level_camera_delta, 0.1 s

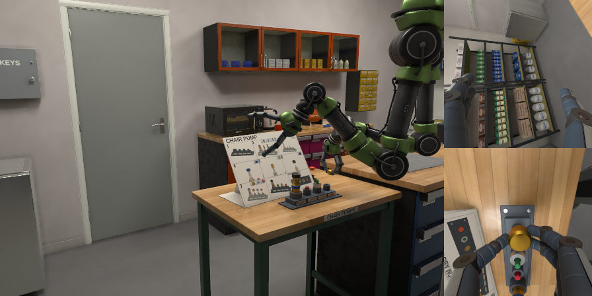R 520 412 1511, 1 100 0, 57 0 -82, 24, tips 0 -20 144, 12 21 146, -12 22 146. L 128 170 1140, -92 34 19, 33 94 -6, 126, tips 0 75 145, 12 -74 147, -12 -74 147. Base. Camera 537, 0 19 98, 100 2 0

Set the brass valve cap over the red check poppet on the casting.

R457495476500474501485t500520492i500482494m500480493 L500500500 B500500500
